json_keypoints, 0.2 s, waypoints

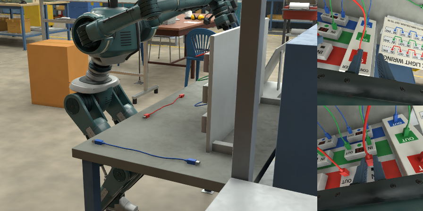R 613 28 300, 47 0 -88, 1 100 1, 15. L 572 188 349, 48 -1 -88, 0 100 -1, 34. Base. Camera 1133 -1694 555, -44 85 -29, 89 46 0
{"right": {"points": [557.0, 27.5, 406.1, 612.7, 10.2, 299.8, 613.2, 45.0, 300.1]}, "left": {"points": [515.0, 188.4, 454.1, 572.2, 214.5, 348.4, 572.0, 160.7, 348.7]}, "base": [0.0, 0.0, 0.000]}

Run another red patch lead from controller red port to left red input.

{"right": {"points": [566.8, 27.6, 404.4, 623.9, 17.3, 298.8, 624.1, 37.3, 298.9]}, "left": {"points": [515.3, 188.6, 454.0, 572.4, 214.6, 348.3, 572.3, 160.9, 348.6]}, "base": [0.1, 0.0, 0.000]}
